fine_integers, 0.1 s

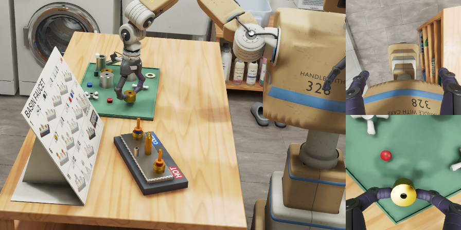R -58 -656 899, 0 0 -100, -86 51 0, 35, tips 0 -26 130, 0 26 130. L 283 -8 1186, 0 0 -100, 0 -100 0, 126, tips 0 75 146, 0 -74 147. Base. Camera 1666 -344 1810, -87 -8 -48, -13 99 8
-5848,-65630,89949,-15528,27298,-61,3528,0,-2577,12972,0,2611,12983,28284,-825,118631,-31386,-10,25,12610,0,7456,14602,0,-7405,14655,0,0,0

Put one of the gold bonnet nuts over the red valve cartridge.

-2245,-64609,91671,-17542,26034,-51,2040,0,-1821,12656,0,1488,12502,28308,-775,118621,-31390,-9,44,12610,0,7456,14602,0,-7405,14655,-1,-1,0
